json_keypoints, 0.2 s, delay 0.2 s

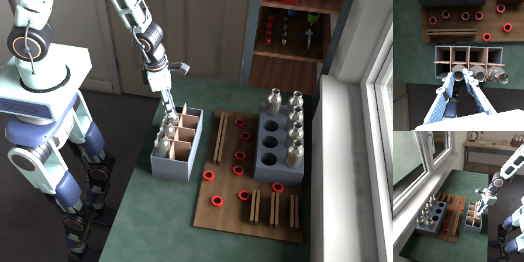R 400 69 184, 17 6 -98, 31 -95 0, 28. Base. Camera 669 -811 1101, -13 65 -75, 98 21 1
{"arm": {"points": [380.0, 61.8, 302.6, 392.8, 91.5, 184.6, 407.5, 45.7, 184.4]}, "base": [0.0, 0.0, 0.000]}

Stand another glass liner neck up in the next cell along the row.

{"arm": {"points": [380.1, 61.9, 302.6, 390.8, 97.8, 184.6, 409.5, 39.4, 184.4]}, "base": [-0.1, -0.2, 0.000]}
